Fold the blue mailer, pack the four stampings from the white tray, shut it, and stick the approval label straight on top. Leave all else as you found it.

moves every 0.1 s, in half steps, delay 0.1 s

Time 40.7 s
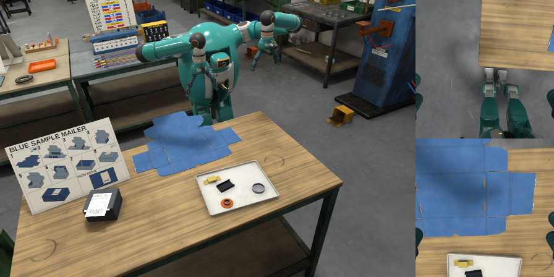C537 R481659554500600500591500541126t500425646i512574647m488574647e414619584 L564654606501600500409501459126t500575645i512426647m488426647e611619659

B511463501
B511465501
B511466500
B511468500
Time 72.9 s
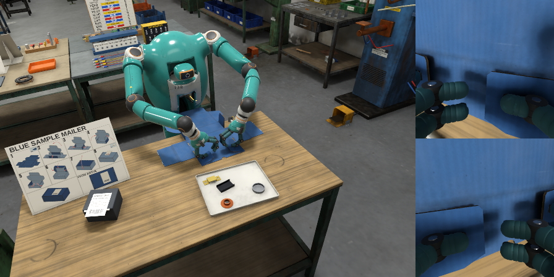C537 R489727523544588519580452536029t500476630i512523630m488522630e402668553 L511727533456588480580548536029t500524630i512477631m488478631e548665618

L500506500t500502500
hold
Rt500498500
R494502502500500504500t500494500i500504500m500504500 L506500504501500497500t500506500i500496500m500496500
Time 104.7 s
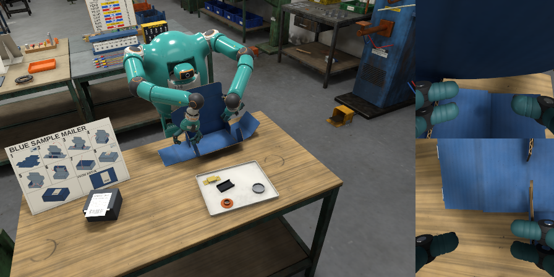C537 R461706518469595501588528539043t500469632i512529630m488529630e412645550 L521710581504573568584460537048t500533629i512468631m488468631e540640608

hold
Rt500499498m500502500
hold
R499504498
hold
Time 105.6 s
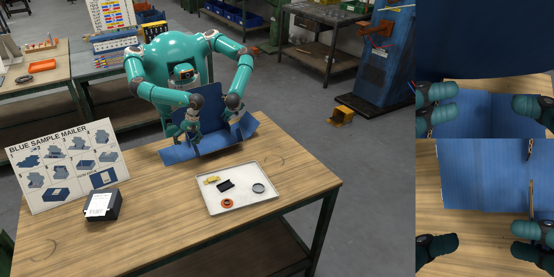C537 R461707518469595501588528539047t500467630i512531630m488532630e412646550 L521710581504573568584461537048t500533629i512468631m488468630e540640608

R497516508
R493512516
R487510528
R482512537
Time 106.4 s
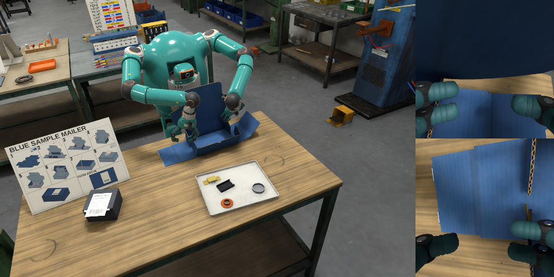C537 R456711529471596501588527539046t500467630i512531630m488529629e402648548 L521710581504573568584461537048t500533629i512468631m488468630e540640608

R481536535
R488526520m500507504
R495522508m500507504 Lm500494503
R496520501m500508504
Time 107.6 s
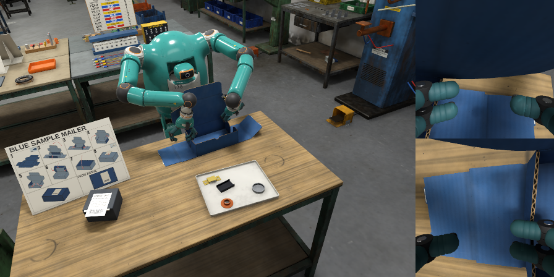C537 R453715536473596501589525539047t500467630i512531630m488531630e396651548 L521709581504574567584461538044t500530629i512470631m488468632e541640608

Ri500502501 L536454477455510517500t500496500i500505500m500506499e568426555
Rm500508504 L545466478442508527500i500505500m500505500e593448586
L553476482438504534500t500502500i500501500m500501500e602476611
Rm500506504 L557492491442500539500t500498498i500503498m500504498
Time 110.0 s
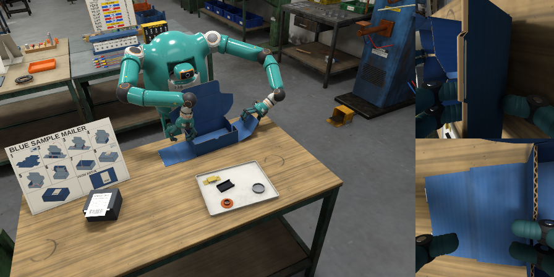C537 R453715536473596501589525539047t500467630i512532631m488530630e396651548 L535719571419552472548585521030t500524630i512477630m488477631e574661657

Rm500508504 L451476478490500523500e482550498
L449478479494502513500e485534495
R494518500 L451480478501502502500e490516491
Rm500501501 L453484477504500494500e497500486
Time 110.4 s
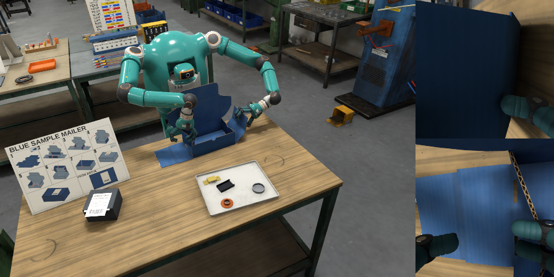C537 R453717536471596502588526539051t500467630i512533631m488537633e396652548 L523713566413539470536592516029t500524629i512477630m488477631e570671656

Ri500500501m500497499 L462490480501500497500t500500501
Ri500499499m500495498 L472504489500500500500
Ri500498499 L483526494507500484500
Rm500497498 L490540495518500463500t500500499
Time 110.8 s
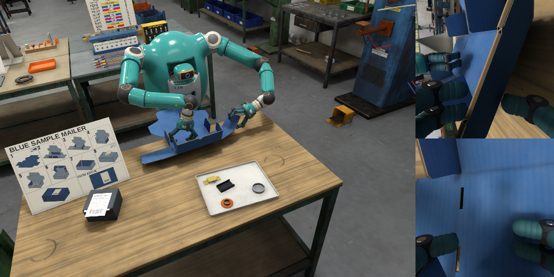C537 R453717536470595501588528539049t500467630i512533631m488534632e397652548 L516714563416545471542589518029t500524630i512477630m488477631e570671653

Rm500498499 L490526495525500443500t500500499
L490510495530500433500
L495510498525498443500e492420441
L497522499517498461500
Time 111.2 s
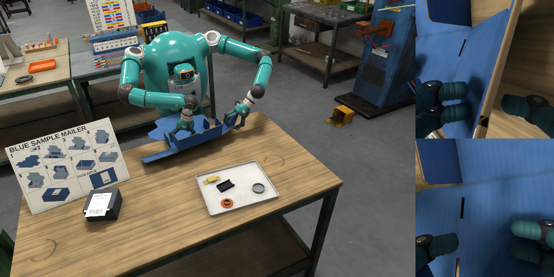C537 R452717536470595501588528539048t500467630i512532631m488532631e397652548 L515718562440578482572562531029t500524629i512477630m488477631e571658645

L500530500509500479500
L500532500503500492500
L501522502
hold
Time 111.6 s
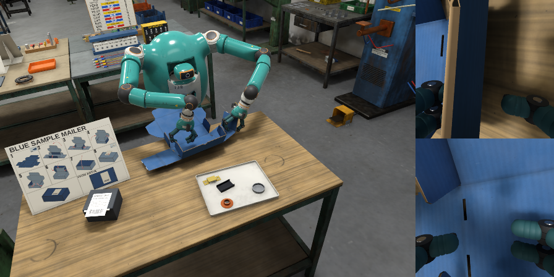C537 R453718536469595501588528539048t500467630i512532631m488532631e397652548 L515724563452586486579550535029t500524629i512477630m488477631e568653638

hold
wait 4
L498500501
hold
hold
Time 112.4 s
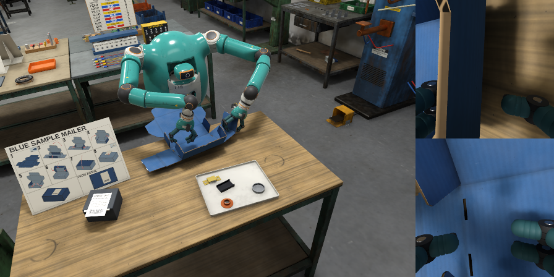C537 R452718536470595501588528539048t500467630i512532631m488532631e397652548 L515724563452586486579550535029t500524629i512477630m488477631e568654639

hold
L503506501502500499500t500495500i500505500m500505500
L505508502501500497500
L506510504502500495500i500505500m500500499
L505510502t500497500i500505500m500498500
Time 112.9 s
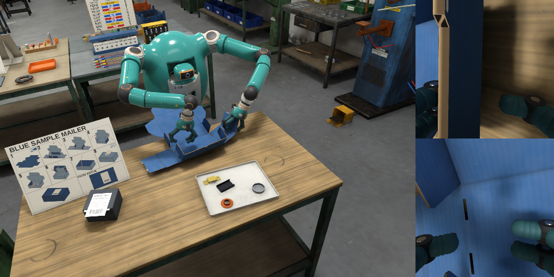C537 R452718536470595501588528539048t500467630i512532631m488532631e397652548 L516725563452587487580549535023t500521629i512480631m488480631e568654639

L503508503501500497500t500498500i500505500
L503508503501500497500t500498500i500505500
L504506500501500497500t500497500i500505500
L503506501501500497500t500497500i500505500
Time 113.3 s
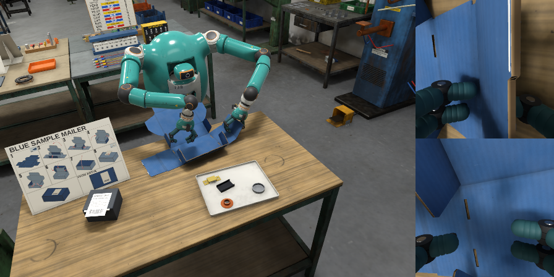C537 R452718536470595501588528539048t500467630i512532631m488532631e397652548 L517727564455588487581547536019t500518629i512486631m488478631e568654638

Lt500496500i500505500
Li500505500
Lt500497500i500505500
Lt500497500i500505500
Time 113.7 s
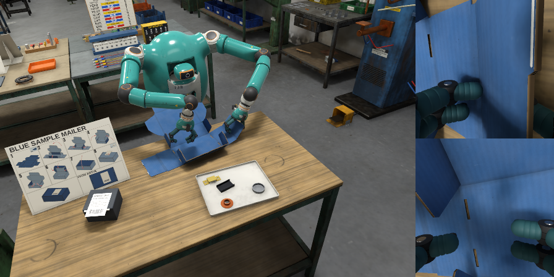C537 R452718536470595501588528539048t500467630i512532631m488532631e397652548 L517727564456589488581546536013t500514630i512491631m488478631e568654638

Lt500497500i500501500
Lt500498498i500503498m500503499
Lt500491493i500509494m500509496
Lt500486489i500514490m500514493
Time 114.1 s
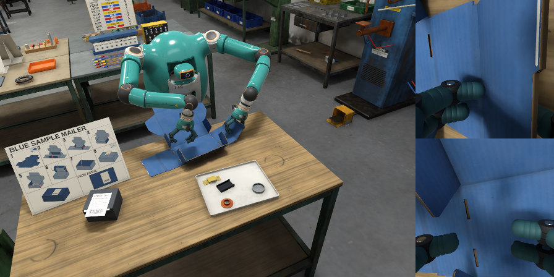C537 R452718536470595501588528539048t500467630i512532631m488532631e397652548 L517727564456589488581546536010t500512630i512492632m488479631e568654638

Lt500485488i500516489m500513493
Lt500486492i500517490m500510496
Li500518489
Li500519489m500505499
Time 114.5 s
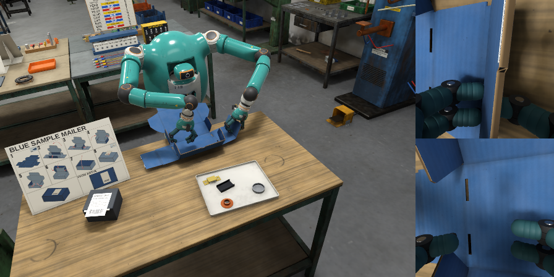C537 R452718536470595501588528539048t500467630i512532631m488532631e397652548 L517727564455589488581546536000t500508626i512493630m488491625e568654638

Lt500487492i500520488m500506498
Li500521487m500507497
R503488501t500497505i500508510m500508510
R505466502t500490514i500517516m500517516
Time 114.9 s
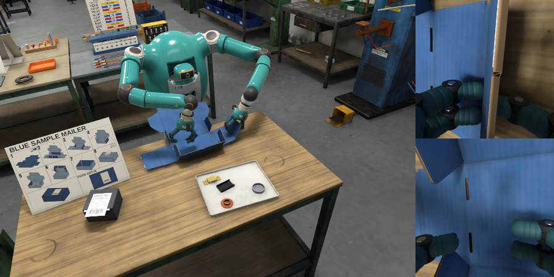C537 R452718536470595501588528539048t500467630i512532631m488532631e397652548 L517727564455589488581546536000t500508628i512493632m488492626e568654638

R507448502t500480515i500524514m500524514e507454495
R508444503t500472511i500521507m500521507e507444495
R515446505499500498500t500474504i500519502m500519502e510446498 L504502500t500486491m500507495
R526456505500500496500i500513500m500513500e517458500 L512502504
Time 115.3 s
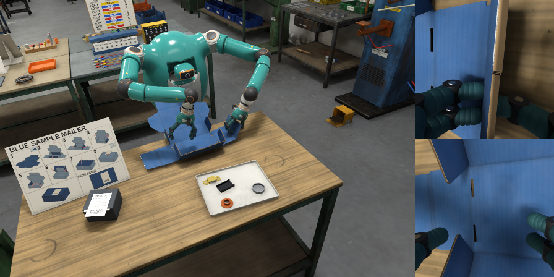C537 R454708537470595501588528539089t500449645i512555647m488555646e398644547 L517727564455589488581546536000t500508628i512493632m488492627e568654638

R540466504501500491500e520474501 L524500508
R549484505499498487500e524492501 L539504513
R555494505499498485500 L551504515i500521485
R557496504498498484500 L555504515
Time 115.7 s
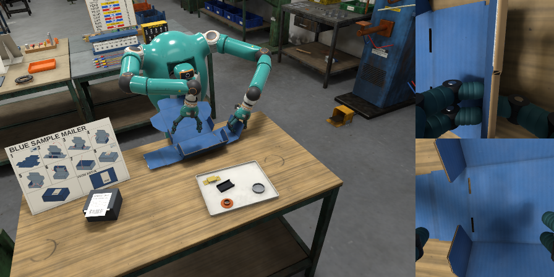C537 R462701538476597501589522539118t500432646i512567647m488567647e402638547 L522728565455589488581546536000t500508628i512493632m488492627e570654641

R555500505498498484500 L558504516
R555500505499498485500 L555504515e510492520
R555500505499498485500 L546504513t500486492m500508494
R557500504498498484500 L531502508
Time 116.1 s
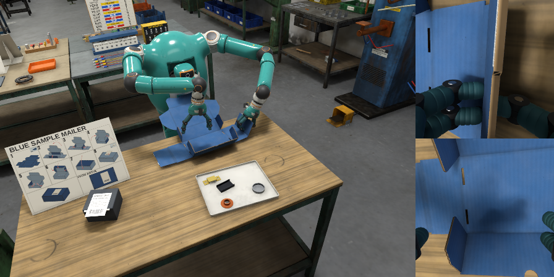C537 R475700539487599500591512540119t500432645i512567647m488567646e408639549 L534729569455589488581546536000t500508628i512493632m488492627e572653646

R544502502497500486500 L519504505
R522502502
R504500500
hold
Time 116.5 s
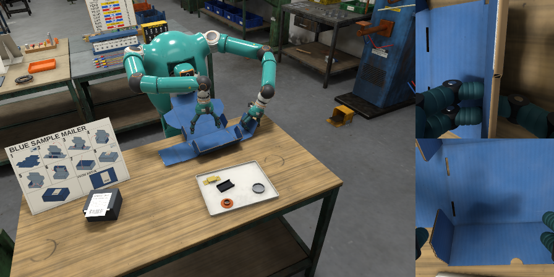C537 R484701539496600498591505541119t500432645i512567647m488567646e412640550 L539729570455589488581546536000t500508629i512493632m488492627e573653648

hold
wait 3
Lt500487493i500522484m500509493
hold
R500498500
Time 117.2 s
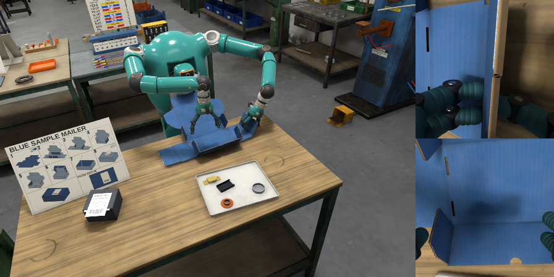C537 R484701539496600498591505541119t500432645i512567647m488567646e412640550 L539729570455589488581546536000t500508629i512493632m488492626e573653648

hold
hold
B500504500
B500512500
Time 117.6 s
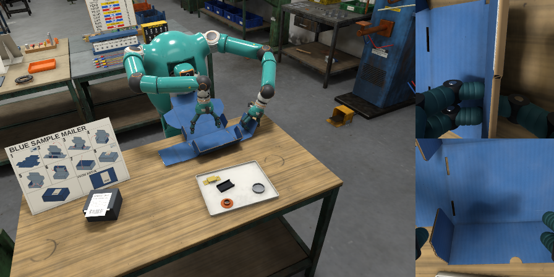C537 R484700539496600498591505541119t500432645i512567647m488567646e412640550 L539729570456589488581546536000t500508629i512494632m488493626e573653648

B500520500
B500526500
B500529500
B500529500
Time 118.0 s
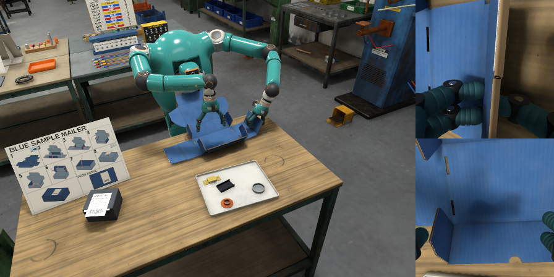C537 R493700543496600498591505541119t500432645i512567647m488567646e419640553 L548729574455589488581546536000t500508629i512494632m488493626e580653651

L500500500 B500525500
B500519500
B500512500
hold
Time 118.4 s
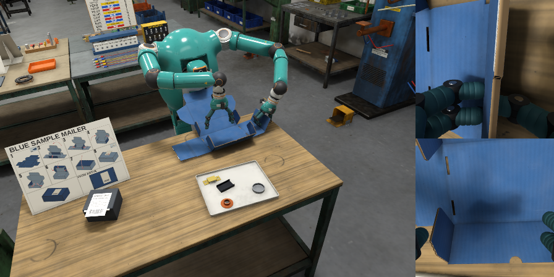C537 R502700548496600498591505541119t500432645i512567647m488567646e430640558 L557729579455589488581546536000t500508629i512494632m488493626e590653656

hold
R511542506 L497500499500500500500 B500500500
R528584517502498499500
R534600521502496499500 Lt500487493m500509492
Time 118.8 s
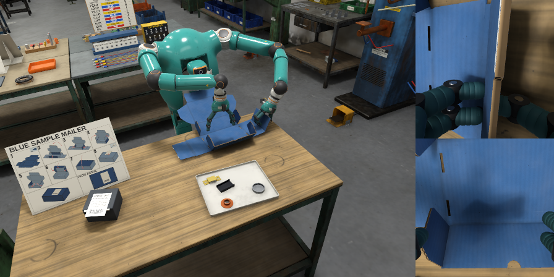C537 R504707549496600498591505541119t500432645i512567647m488567646e432642559 L557729579455589488581546536000t500508629i512494632m488493626e591653656

R528592513
R516578507
R506562504
R503546501
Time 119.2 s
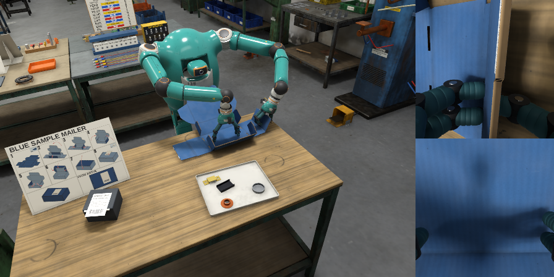C537 R510725552496600499591504542119t500432645i512567647m488567646e439654562 L558729579455589488581546536000t500508629i512494632m488493626e591653656

R503532501
R498528501
hold
Rm500500501
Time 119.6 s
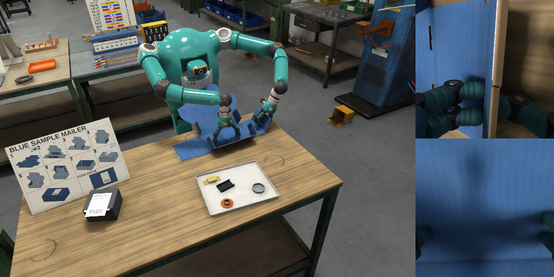C537 R510729552500600500590500543119t500431645i512568646m488567646e438657563 L558729579455589488581546536000t500509630i512494632m488493625e591653656

Ri500499501
hold
L499498498
L497490499499500498500
L495482498
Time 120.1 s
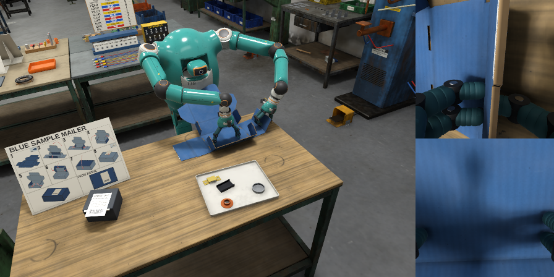C537 R510729552500600500590500543120t500430645i512567646m488567647e437657563 L558729579455589488581546536000t500509630i512494632m488493625e591653656

Rt500502501 L490472495
Rm500502500 L484462493500500500500
L477456490502500493500
Rt500503501 L469454486506500487500
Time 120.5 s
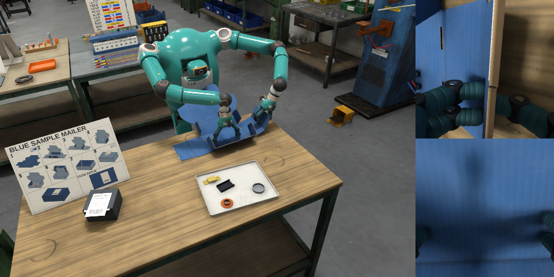C537 R510729552500600500590500543119t500430645i512567647m488567647e437657563 L556723578456589488581545537000t500509630i512494632m488493625e592650656

L461456483509500479500
L456464480513502473500t500487493i500521483
L451470478513502472500
Rt500503501m500502500 L451478478513500472500e462464433
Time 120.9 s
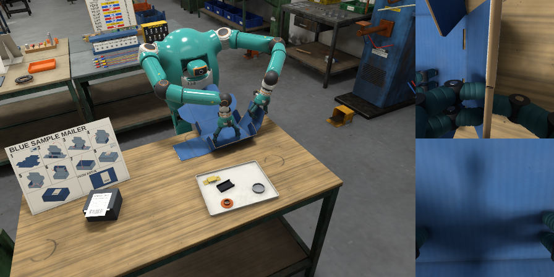C537 R510729552500600500590500543119t500431645i512567647m488567647e437657563 L550714575470595494587530540000t500509630i512495632m488493625e589643648

L453486479512500474500
L458492480511500479500
Rm500502500 L466498485507500484500
Rt500503501 L477502490505502490500
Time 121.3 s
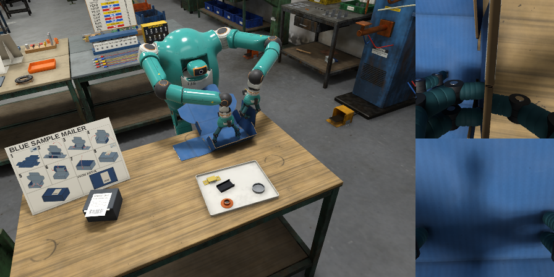C537 R510729552500600500590500543119t500431645i512568646m488567647e437657563 L540710571489599503590509542000t500509630i512495632m488493625e580637634

L487502494502502495500
hold
hold
Rt500503502 L500504500
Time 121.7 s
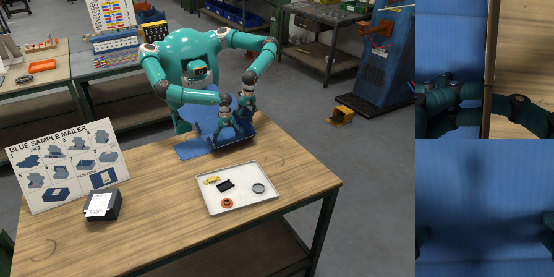C537 R510729552500600500590500543119t500431645i512568646m488567647e437657563 L537710570494600505591503541000t500509630i512495632m488493625e577636630

L516504507494500513500
L534508515488500526500
Rt500503501m500502500 L547514521485502534500
L550520524483502539500
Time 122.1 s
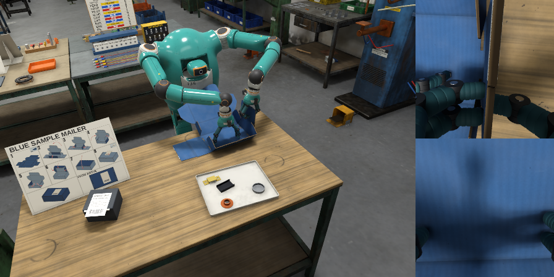C537 R510728552499600499590501543119t500432646i512568646m488567647e438657563 L542710572482598499590516541000t500509630i512495632m488493625e582638636

Rt500503500 L547526521483500539500
L539528517484500536500
Rt500503500i500498501 L523520510489502521500
hold
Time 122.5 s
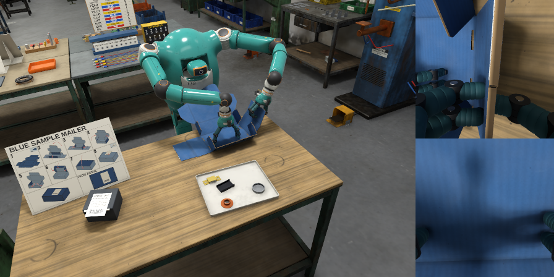C537 R510729552500600499590500543119t500431646i512568646m488567647e437657563 L551715576458590488582543538000t500509630i512495632m488493625e591646653

L500502500499500503500
hold
L500504500
Lt500492496i500514490m500505497
Ri500497501 L503506501499502503500t500499500i500503499m500501500e501496502
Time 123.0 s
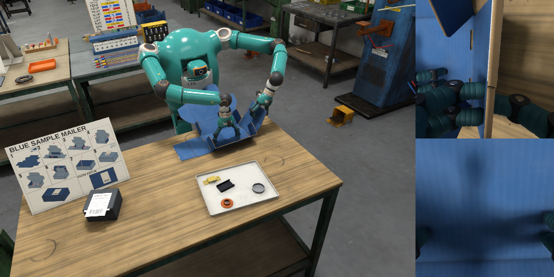C537 R510729552500600500590500543119t500432645i512568646m488568647e437657563 L551715576456589487581545537000t500509630i512495632m488493625e591647654

L505508502t500501500i500499500m500499500
L503506501499500503500t500503500i500497500m500497500
L505496502t500504500i500496499m500496500
L518474508t500506500i500492499m500493501
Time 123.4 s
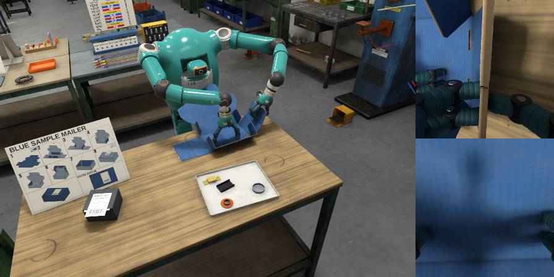C537 R510729552500600499590500543119t500432645i512568646m488568647e437657563 L551716576455588487581547536001t500511630i512493633m488492625e592647655

L530452510502500495500t500514500i500482499m500483504
Ri500496501 L530434510508500486500t500516501i500481499m500481504
L519428505512500476500i500486499m500486504
L506432498518500463500m500494502
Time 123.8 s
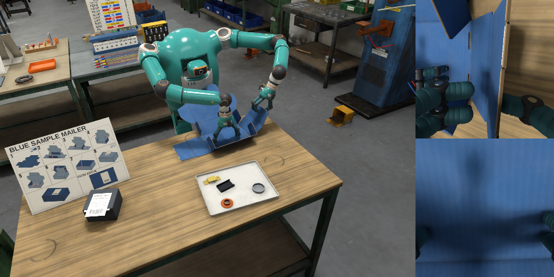C537 R510729552500600499590500543119t500431645i512568646m488568647e437657563 L556706579459591489583542537027t500523630i512479631m488479628e593641657

L495448493519500461500
L497474493510500477500t500501500
Lt500500498
Ri500496502
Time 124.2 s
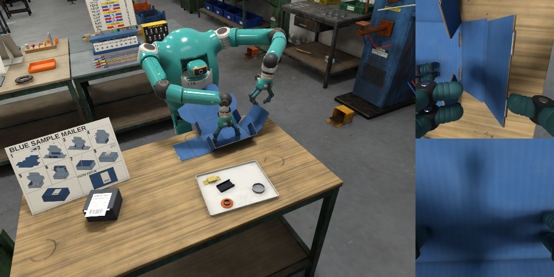C537 R510729552500600499590500543119t500432645i512568646m488568647e437657563 L557694578482598499590517541040t500530631i512472631m488473630e590631650

Lt500499499
hold
hold
Ri500495501 L503504497
L505504496
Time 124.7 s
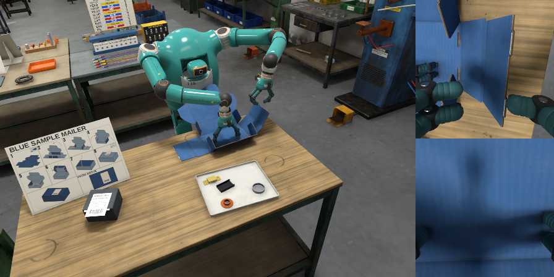C537 R510729552500600500590500543119t500432645i512568647m488568647e437657563 L557694578482598499590517541039t500529629i512472631m488473630e590631650

hold
hold
Ri500495502 L473502540504500488500t500503500i500498500m500497500e506478515
Re517500506 L443504586506500476500t500504500i500496500m500496500e508466527
